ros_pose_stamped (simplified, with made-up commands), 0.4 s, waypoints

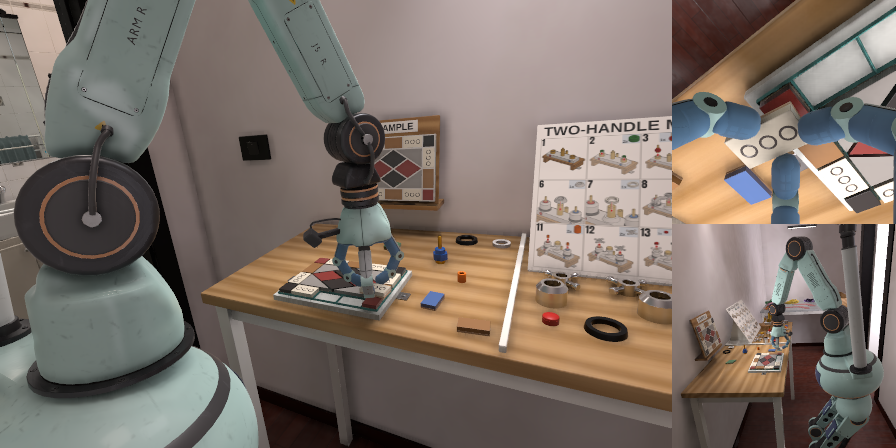R 278 -170 48, 1 -1 -100, 91 41 0, 26, tips 0 -24 133, 16 9 132, -18 12 133. Base. Camera -230 -426 348, 81 49 -30, 49 -87 -11
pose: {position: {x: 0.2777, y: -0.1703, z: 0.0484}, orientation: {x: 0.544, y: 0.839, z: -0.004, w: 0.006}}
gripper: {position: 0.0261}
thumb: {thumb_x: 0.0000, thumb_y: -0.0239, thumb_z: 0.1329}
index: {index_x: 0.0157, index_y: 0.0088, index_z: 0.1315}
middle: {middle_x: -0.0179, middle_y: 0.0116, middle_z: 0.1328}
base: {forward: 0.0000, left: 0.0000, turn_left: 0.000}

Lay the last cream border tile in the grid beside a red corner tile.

pose: {position: {x: 0.2801, y: -0.1218, z: 0.0355}, orientation: {x: 0.499, y: 0.866, z: 0.000, w: 0.002}}
gripper: {position: 0.0113}
thumb: {thumb_x: 0.0000, thumb_y: -0.0184, thumb_z: 0.1300}
index: {index_x: 0.0122, index_y: 0.0069, index_z: 0.1296}
middle: {middle_x: -0.0109, middle_y: 0.0046, middle_z: 0.1288}
